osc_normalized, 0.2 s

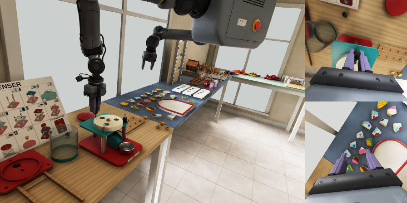R 626 27 280, 36 -10 -93, -25 -97 0, 57. L 225 514 166, 0 1 -100, 51 -86 -1, 17. Base. Camera -614 739 550, 79 -51 -35, -50 -86 12

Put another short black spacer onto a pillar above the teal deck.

[0.000, 0.000, 0.000, 0.000, 0.000, 0.000, -0.21, 0.001, 0.006, -0.009, 0.000, 0.000, 0.000, 0.84, 0.000, 0.000, 0.000]
